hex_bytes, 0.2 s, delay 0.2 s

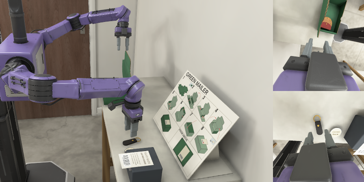R 12 662 917, 0 100 0, 47 0 -88, 41. L -55 493 1518, 4 93 -37, -97 -5 -24, 40. Base. Camera 1606, 3 46 89, 100 -6 0

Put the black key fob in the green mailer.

8048008BB8008008008F0800800800800800800937800800800
